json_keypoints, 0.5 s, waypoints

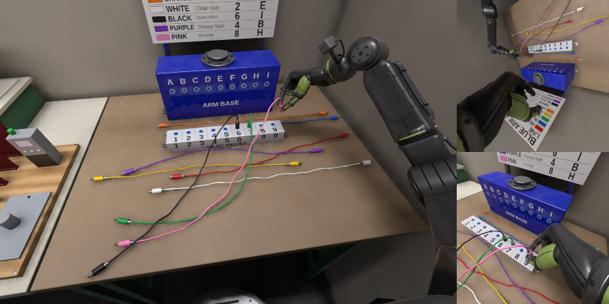R 579 -243 143, -14 48 -87, 97 23 -3, 2, tips 15 35 124, 16 58 125, 7 45 63, -10 43 56, -22 42 51. L 630 162 483, 80 1 -60, 39 75 54, 14, tips 15 -26 125, 15 -67 125, 6 -44 75, -10 -40 66, -21 -39 59. Base. Head -8 49. Camera 101 -12 504, 65 -9 -75, -14 -99 0
{"right": {"points": [596.1, -300.2, 246.7, 568.8, -245.0, 143.2, 589.9, -240.1, 142.5], "thumb": [14.9, 34.7, 124.2], "index": [15.9, 57.8, 124.9], "middle": [6.6, 45.1, 62.7], "ring": [-9.7, 43.2, 55.5], "little": [-22.0, 42.1, 50.5]}, "left": {"points": [533.4, 160.9, 554.4, 636.5, 175.1, 492.2, 623.2, 149.5, 473.8], "thumb": [15.4, -26.3, 124.6], "index": [15.3, -67.2, 125.1], "middle": [6.1, -43.7, 74.6], "ring": [-9.8, -40.2, 66.5], "little": [-21.0, -38.8, 59.4]}, "base": [0.0, 0.0, 0.000], "head": [-0.140, 0.847]}

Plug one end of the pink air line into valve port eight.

{"right": {"points": [620.9, -280.9, 208.4, 590.1, -207.5, 118.0, 609.5, -202.5, 117.7], "thumb": [16.3, 47.2, 120.3], "index": [17.8, 45.9, 120.4], "middle": [6.5, 44.8, 62.9], "ring": [-9.8, 43.4, 55.4], "little": [-21.4, 41.2, 51.2]}, "left": {"points": [533.3, 160.8, 555.4, 636.0, 176.1, 493.0, 622.9, 150.2, 474.5], "thumb": [15.2, -25.8, 124.9], "index": [15.2, -67.3, 125.8], "middle": [6.0, -43.8, 74.0], "ring": [-9.9, -40.4, 66.3], "little": [-21.3, -38.7, 59.9]}, "base": [-0.2, -0.1, 0.000]}
